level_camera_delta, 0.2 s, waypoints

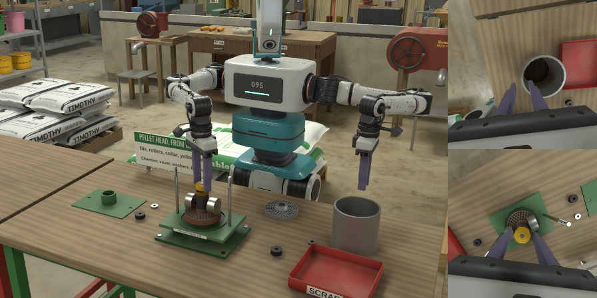R -75 689 1438, 0 100 0, -50 0 87, 58. L 441 690 1432, 0 100 0, -45 0 -89, 34. Base. Camera 879, 0 37 93, 100 1 0

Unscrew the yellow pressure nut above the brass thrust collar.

R500500500500555500500 L500500500 B500500500
